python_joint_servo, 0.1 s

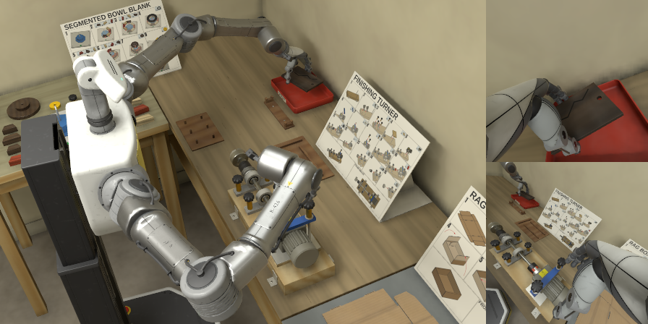R joints 60 91 -42 117 -75 68 -159, 476 -262 303, -22 12 -97, 89 43 -14, 89, tips 10 -2 134, 25 104 136, 6 104 135, -12 104 131. L joints 75 66 -101 44 -78 33 -156, 776 582 75, 1 1 -100, -89 -45 -2, 84, tips 11 -2 134, 26 -102 136, 7 -102 135, -11 -47 60. Torso joints 712. Base. Camera 163 -1394 1492, 13 73 -66, 96 -25 -9
right.servo_j([1.045, 1.588, -0.737, 2.034, -1.307, 1.188, -2.768])
right.gripper.move(0.089)
right.move_thumb(0.010, -0.002, 0.134)
right.move_index(0.025, 0.104, 0.136)
right.move_middle(0.006, 0.104, 0.135)
right.move_ring(-0.012, 0.104, 0.131)
left.servo_j([1.301, 1.145, -1.769, 0.760, -1.353, 0.580, -2.717])
left.gripper.move(0.084)
left.move_thumb(0.011, -0.002, 0.134)
left.move_index(0.026, -0.102, 0.136)
left.move_middle(0.007, -0.102, 0.135)
left.move_ring(-0.011, -0.047, 0.060)
torso.move(0.712)
base.move(0.000, 0.000, 0.000)

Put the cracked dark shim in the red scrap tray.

right.servo_j([1.045, 1.587, -0.737, 2.033, -1.307, 1.188, -2.769])
right.move_middle(0.006, 0.105, 0.135)
right.move_ring(-0.012, 0.105, 0.131)
left.servo_j([1.301, 1.140, -1.779, 0.766, -1.366, 0.575, -2.689])
left.gripper.move(0.069)
left.move_thumb(0.011, -0.037, 0.131)
left.move_index(0.024, -0.086, 0.137)
left.move_middle(0.007, -0.084, 0.134)
